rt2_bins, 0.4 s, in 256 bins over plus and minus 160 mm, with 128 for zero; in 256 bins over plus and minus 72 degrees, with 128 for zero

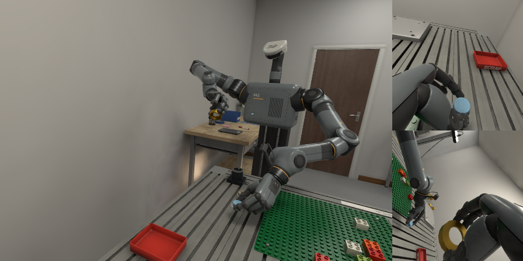R 525 -96 296, 71 19 -67, 21 86 47, 49, tips 16 14 124, 27 81 125, 6 79 124, -14 43 56. L 745 146 59, 18 -69 -70, -91 -39 14, 13, tips 16 -25 123, 25 -65 125, 6 -44 66, -13 -41 58. Base. Camera 1311 360 426, -79 -56 -23, -59 81 6

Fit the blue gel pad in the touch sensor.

0 128 128 128 128 128 128 166 128 128 128 128 128 128 128 128 128 128 128 128 121 126 132 128 128 130 255 128 128 128 128 128 128 128 127 127 128 128 128 128 128 128
